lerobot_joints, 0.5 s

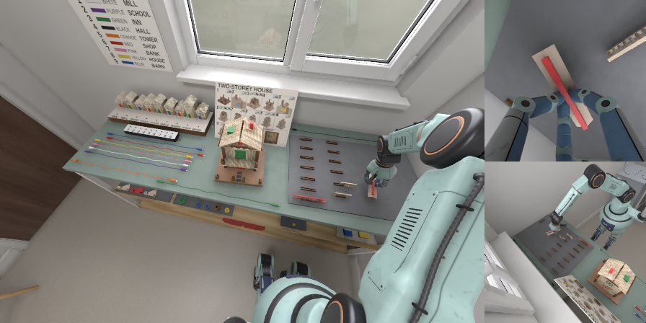R joints 22 45 86 -28 39 -19, 484 -307 803, -7 -36 -93, 94 30 -18, 3, tips 0 -9 146, 12 7 148, -6 1 145. Torso joints 244. Base. Camera 43 225 1478, 53 11 -84, 21 -98 0
{"j1.pos": 22.2, "j2.pos": 45.2, "j3.pos": 86.2, "j4.pos": -28.0, "j5.pos": 39.1, "j6.pos": -19.4, "grip.pos": 2, "thumb_x.pos": 0.0, "thumb_y.pos": -8.6, "thumb_z.pos": 145.9, "index_x.pos": 11.9, "index_y.pos": 7.4, "index_z.pos": 148.2, "middle_x.pos": -6.1, "middle_y.pos": 0.8, "middle_z.pos": 145.2, "t1.pos": 243.8, "forward.pos": 0.0, "left.pos": 0.0, "turn_left.pos": 0.0}

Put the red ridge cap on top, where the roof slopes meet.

{"j1.pos": 30.8, "j2.pos": 43.2, "j3.pos": 80.8, "j4.pos": 7.4, "j5.pos": 48.6, "j6.pos": -61.1, "grip.pos": 0, "thumb_x.pos": 0.0, "thumb_y.pos": 3.1, "thumb_z.pos": 139.7, "index_x.pos": -7.8, "index_y.pos": -5.6, "index_z.pos": 135.9, "middle_x.pos": 8.8, "middle_y.pos": -4.9, "middle_z.pos": 136.1, "t1.pos": 243.8, "forward.pos": 0.0, "left.pos": -0.2, "turn_left.pos": 0.0}
